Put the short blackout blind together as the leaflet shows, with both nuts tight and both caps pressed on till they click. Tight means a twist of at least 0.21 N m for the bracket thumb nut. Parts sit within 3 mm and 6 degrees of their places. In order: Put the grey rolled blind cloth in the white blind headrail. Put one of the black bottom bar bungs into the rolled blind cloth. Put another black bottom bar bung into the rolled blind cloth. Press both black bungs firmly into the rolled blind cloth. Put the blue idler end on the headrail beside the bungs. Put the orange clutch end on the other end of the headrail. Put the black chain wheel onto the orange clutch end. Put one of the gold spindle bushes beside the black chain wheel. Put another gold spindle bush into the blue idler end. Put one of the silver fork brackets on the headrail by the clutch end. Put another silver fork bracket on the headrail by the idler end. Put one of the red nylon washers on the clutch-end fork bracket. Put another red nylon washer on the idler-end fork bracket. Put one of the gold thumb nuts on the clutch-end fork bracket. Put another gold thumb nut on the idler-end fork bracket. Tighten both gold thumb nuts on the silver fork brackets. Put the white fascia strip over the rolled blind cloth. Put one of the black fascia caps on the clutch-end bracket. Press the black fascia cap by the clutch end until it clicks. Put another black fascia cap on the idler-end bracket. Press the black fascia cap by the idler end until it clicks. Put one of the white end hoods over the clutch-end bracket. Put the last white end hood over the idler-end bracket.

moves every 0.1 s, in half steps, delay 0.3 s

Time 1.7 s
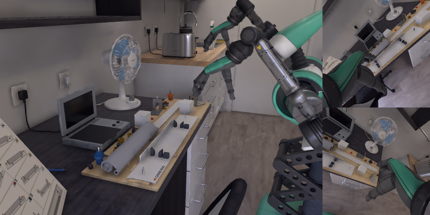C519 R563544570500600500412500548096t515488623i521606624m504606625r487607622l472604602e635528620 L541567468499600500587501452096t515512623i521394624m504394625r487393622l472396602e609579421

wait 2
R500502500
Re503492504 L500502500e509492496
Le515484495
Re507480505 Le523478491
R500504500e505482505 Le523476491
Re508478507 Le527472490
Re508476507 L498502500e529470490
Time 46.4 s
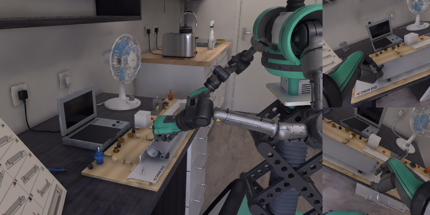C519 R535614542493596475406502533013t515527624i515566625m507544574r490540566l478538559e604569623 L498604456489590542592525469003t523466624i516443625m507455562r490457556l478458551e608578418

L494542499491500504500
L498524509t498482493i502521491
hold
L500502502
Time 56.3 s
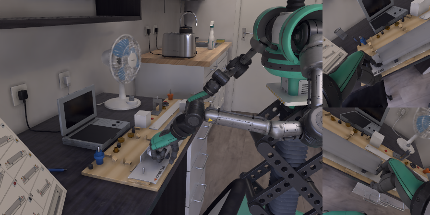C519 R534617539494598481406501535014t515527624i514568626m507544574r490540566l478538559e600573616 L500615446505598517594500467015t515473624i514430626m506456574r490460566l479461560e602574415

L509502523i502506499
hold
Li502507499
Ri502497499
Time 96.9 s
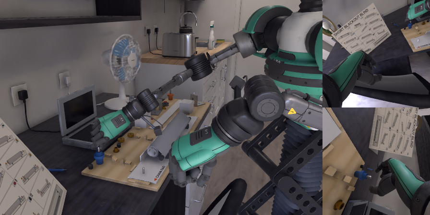C519 R445607456436568537450500413031t515515624i515578625m506544574r490540566l478539559e535555527 L511579363502598520600500492013t515473625i515434625m506456575r490459566l478461560e615557347

R502538502
R502524500
R502514500500500498500
R500506500
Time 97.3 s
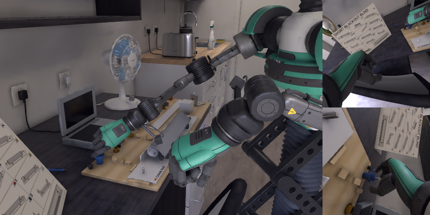C519 R445615456436568537450500413031t515515624i515578625m506544574r490540566l478539559e537558525 L511579363502598520600500492013t515473625i515434625m506456575r490459566l478461560e615557347

hold
hold
hold
Rt500505500i500495500
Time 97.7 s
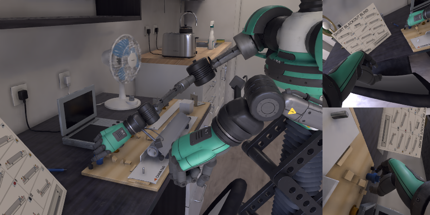C519 R445618456437568536450500413031t515515624i515578625m506544574r490540566l478539559e538560524 L511579363502598520600500492013t515473625i515434625m506456575r490459566l478461560e615557347

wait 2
Rt500504500i500496500
Ri500496500
Rt500503500i500496500
Rt500503500i500496500
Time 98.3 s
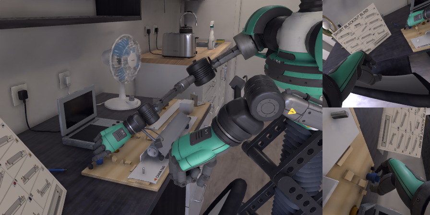C519 R445618456437568536450500413024t515519624i515574625m506544574r490540566l478539559e538560524 L511579363502598520600500492013t515473625i515434625m506456575r490459566l478461560e615557347

Rt500503500i500495500
Ri500497500
Rt501509499i501491498m500500498r500500497l501501498
Rt501515497i502486496m500500497
Ri502486496m500500497r500500497l501501497
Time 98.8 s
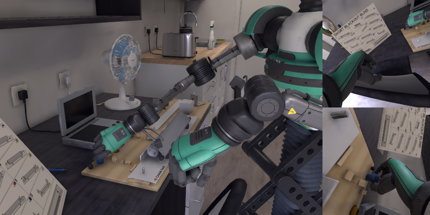C519 R445618456437568536450500413020t515522624i515570626m506544574r490540566l478539559e538560524 L511579363502598520600500492013t515473625i515434625m506456575r490459566l478461560e615557347

R500492500t501517496i502484496m500500497r500500497e495492505
R502482500m500500497r500500497l500500498
R508470498497504496500m500500497r500500497l500500498
R519462492490506492500m500500497r500500497l500500498
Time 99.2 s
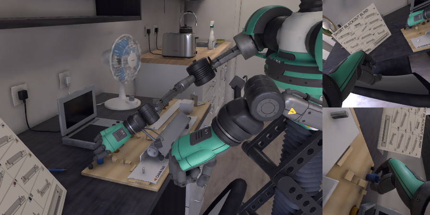C519 R445618456437568536450500413018t515523624i516568625m506544571r490540563l479540557e538560524 L511579363502598520600500492013t515473625i515434625m506456575r490459566l478461560e615557347

R532462487483510487500
R543470483478514482500t502516496m500500497r500501497l500501498
R549474479475518479500
R549476481475518479500m500500497r500501498l500501498
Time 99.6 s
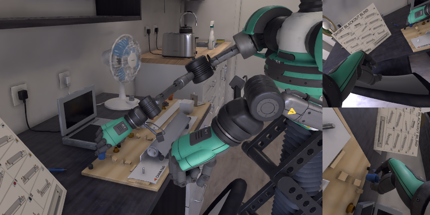C519 R448612455440572535448498415018t515523624i516568625m506544567r490540560l479540554e536558526 L511579363502598520600500492013t515473625i515434625m506456575r490459566l478461560e614557347

R549476481475518479500
R549478481475518479500
R549476481475516479500m500501499r500501499l500501499e504504511
R549478481475516477500e505504513
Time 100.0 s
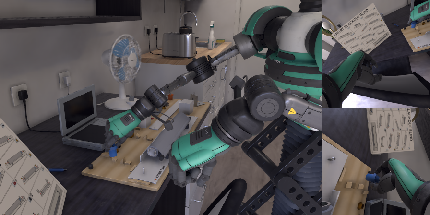C519 R458607451456585528437492423017t515524624i516568625m506544564r490541557l478541552e537559530 L511579363502598520600500492013t515473625i515434625m506456575r490459566l478461560e615557347

R549478481475518477500e508508511
R549478481475518479500e510512508
R550478483475518479500
R550480483475516479500
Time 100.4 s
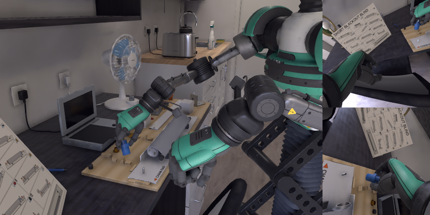C519 R469603447473595515427490432018t515524624i516568625m506545563r490542556l478542551e539560532 L511579363502598520600500492013t515473625i515434625m506456575r490459566l478461560e614557347

R549478481473516479500
R550480483475516479500
R544482485477514480500
R532486489483512485500
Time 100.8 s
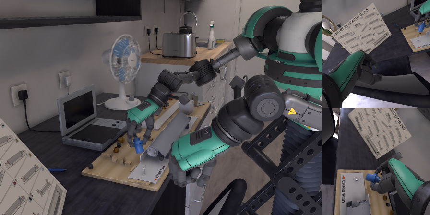C519 R480599443489599500418491444018t515524624i516568625m506545563r490542556l478542551e541563534 L511579363502598520600500492013t515473625i515434625m506456575r490459566l478461560e614557347

R521490494490508490500
hold
hold
hold
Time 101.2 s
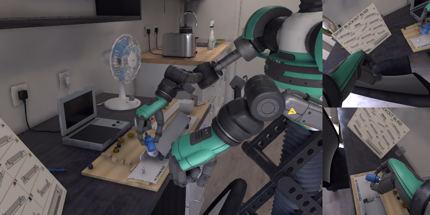C519 R489596439500599486412493453018t515524624i516568625m506545563r490542556l478542551e544566535 L511579363502598520600500492013t515473625i515434625m506456575r490459566l478461560e614557347

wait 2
B500498498
B499491490
R500500500 B498480479
B497469468
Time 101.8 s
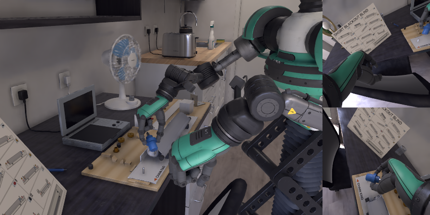C519 R489595439501599485411494454018t515524624i516568625m506545563r490542556l478542551e544567535 L511579363502598520600500492013t515473625i515434625m506456575r490459566l478461560e614557347

B496460459
B495453451
R501498504498500500500 B494447444
R502498502 B493442439
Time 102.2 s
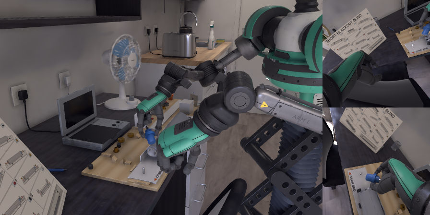C519 R487595456500599486409495460018t515524624i516568625m506545563r490542556l478542551e547567546 L504580379503598520599500485013t515473625i515434625m506456575r490459566l478461560e608557354

B492439436
B491439435
B492440436
B493443440
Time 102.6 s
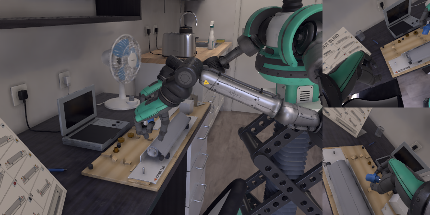C519 R487595501498599485403494475018t515524624i516568625m506545563r490542556l478542551e560567578 L490580421506598519595500469013t515473625i515434625m506456575r490459566l478461560e590557379

B494448445
B494455452
B496463461
B497473471
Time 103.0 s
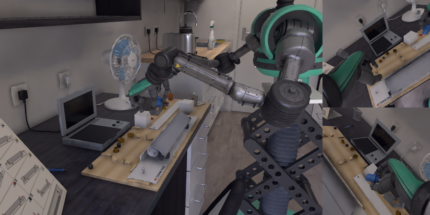C519 R495595549495599485400494493018t515524624i516568625m506545563r490542556l478542551e581567611 L484579470509598517588500453013t515473625i515434625m506456575r490459566l478461560e574557410

B499483482
hold
hold
hold
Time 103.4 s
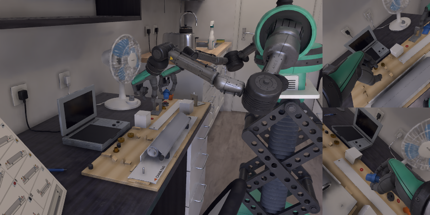C519 R504595576493599486400494504018t515524624i516568625m506545563r490542556l478542551e598567631 L485579499511598516583500444013t515473625i515434625m506456575r490459566l478461560e567557432

hold
hold
hold
hold
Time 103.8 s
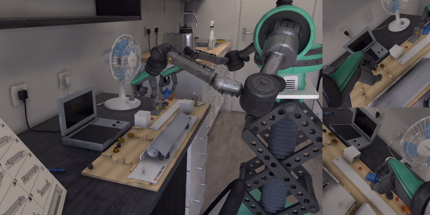C519 R504595576494599486400494504018t515524624i516568625m506545563r490542556l478542551e600567633 L484580499511598516582500443013t515473625i515434625m506456575r490459566l478461560e567557434

hold
R502500498
R509506492494504499500
R517514484485508497500
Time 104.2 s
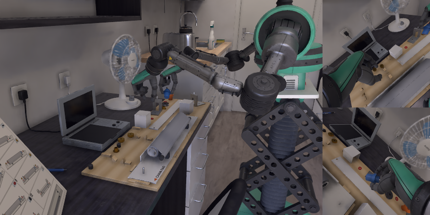C519 R504595577493599486400494504018t515524624i516568625m506545563r490542556l478542551e600567633 L485579500511598516582500443013t515473625i515434625m506456575r490459566l478461560e567557434

R527524472476512495500
R535534462468516494500
R540538457464518495500
R542538456464520495500
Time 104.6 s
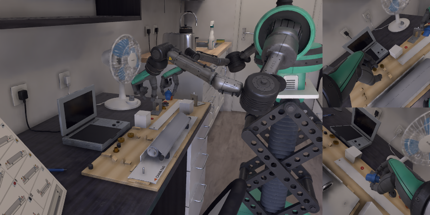C519 R506597574494598480400496508018t515524624i516568625m506545563r490542556l478542551e601568632 L485579500511598516582500443013t515473625i515434625m506456575r490459566l478461560e567557434

R542538456464518493500
R541540454464518493500
R542540456464518493500
R542538456466518495500
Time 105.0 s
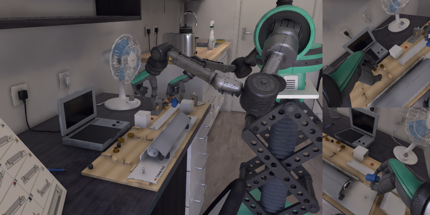C519 R514605565494590457402504521018t515524624i516568625m506545563r490542556l478542551e610576630 L485579500511598516582500443013t515473625i515434625m506456575r490459566l478461560e567557434

R534530466472514496500
R522520477481510496500
R512510487
hold
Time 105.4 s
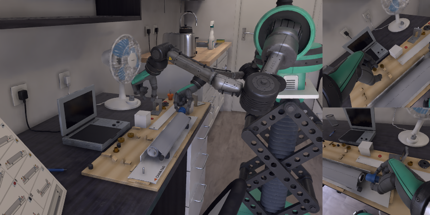C519 R523612555491577437406515531018t515524624i516568625m506545563r490542556l478542551e621583625 L485579500511598516582500443013t515473625i515434625m506456575r490459566l478461560e567557434

R500500500500500500500
hold
hold
hold
R496500499498500500500
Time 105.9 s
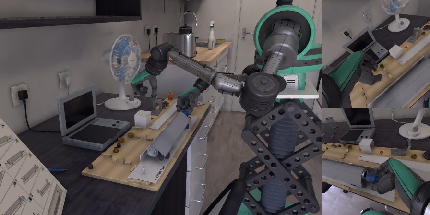C519 R525614553490573433407518533018t515524624i516568625m506545563r490542556l478542551e625585623 L485579500511598516582500443013t515473625i515434625m506456575r490459566l478461560e567557434

R491500498496502501500
R489500494495502503500
R488500492495500503500e492498500
R489498488
R490498484498500500500
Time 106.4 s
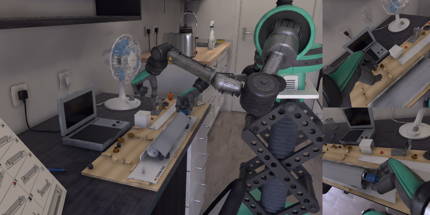C519 R524614552489572431408518534018t515524624i516568625m506545563r490542556l478542551e624585623 L485579500511598516582500443013t515473625i515434625m506456575r490459566l478461560e567557434

R491500477
R491498477
R492498479
R495500487
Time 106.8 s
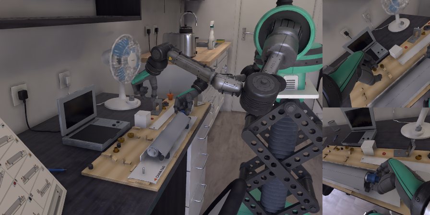C519 R521614549489570430407518533018t515524624i516568625m506545563r490542556l478542551e623585622 L485579500511598516582500443013t515473625i515434625m506456575r490459566l478461560e567557434

R498500492
hold
hold
hold
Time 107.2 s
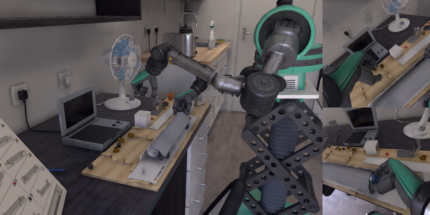C519 R520614546489570430407518533018t515523624i516568625m506545563r490542556l478542551e621586618 L485579500511598516582500443013t515473625i515434625m506456575r490459566l478461560e567557434

hold
Rt501508498i500492498 Lt500506500i500494500
Rt501500500i500499500 Lt500512500i500488500
Rt500499500i500501500
Rt500499500i501502500
Rt500498500i500502500
Rt500498500i500503500
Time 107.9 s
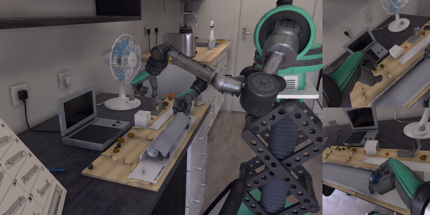C519 R520614545489570430407518533019t515522624i515569625m506545563r490542556l478542551e620586618 L485579500511598516582500443021t515478625i515428625m506456574r490459566l478461560e567557434

Rt500494500i500506500m500499504r500500503l500498503
Rt500496500m500498507r500499504l500499503
Rt500498500m500498508r500497505l501498505
Rm500500506r500499505
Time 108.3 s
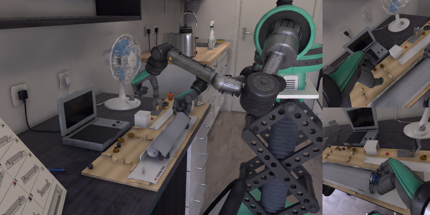C519 R520614545489570430407518533023t515520624i515571626m506545563r490542556l478542551e620586618 L485579500511598516582500443031t515484625i515422625m506456574r490459566l478461560e567557434

R501496504m500501504r500500504l500500503 L504500511498502502500
R502492510m500501503r500501503l500500503 L512500530498508509500
R506478519r500500502l500500502 L520504557497516515500
R509460525r500500502 L528510584496522521500
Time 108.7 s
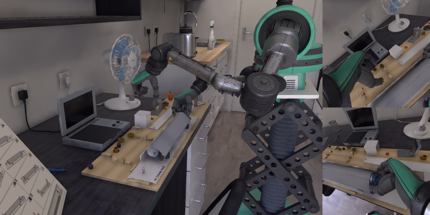C519 R520614545489570430407518533028t515517624i516577626m506543571r490540562l479540556e620586618 L485579500511598516582500443031t515485625i515422625m506456574r490459566l478461560e567557434

R516448536l500500501 L532516604494526528500
R525448550 L533518609494528530500
R536458566 L534518611494530528500
R548472580l501499501 L533520609494530528500
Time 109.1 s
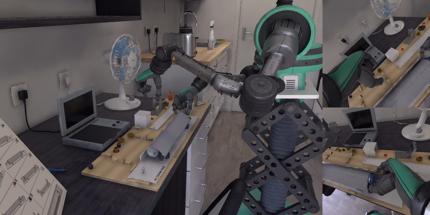C519 R521610549489570430407518533028t515517624i516577626m506544574r490540565l478540558e621585621 L488580510503599513576506435031t515485625i515422625m506456574r490459566l478461560e566559436

R556482590e567458576 L533520609494530530500
R557484594 L531522608496528529500
R557484594 L531522608496528528500
R557486594 L529522608494530528500
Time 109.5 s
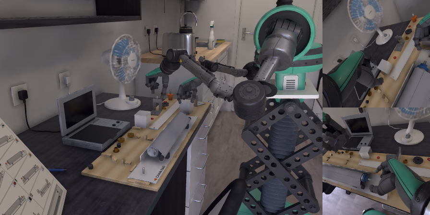C519 R528601562488570430407518533028t515517624i516577626m506544574r490541566l478540559e629581631 L494584533485598509559516421031t515485625i515422625m506456574r490459566l478461560e563565444

R557486594 L529522608494530528500
R557486594 L529524608494530530500
R557486594 L529524608496530529500
R559486594 L529524606494528528500
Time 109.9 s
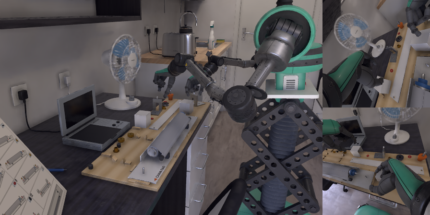C519 R539598582488570430407518533028t515517624i516577626m506544574r490541566l479539560e644569647 L499589555468594510537522410031t515485625i515422625m506456574r490459566l478461560e560572456

R553486587500498498500 L525522599495526526500
R543486571 L520520586497524523500
R536488562e488350513 L515518572496522519500e498506527
R536490562e499390496 L516518574496520519500e497504552
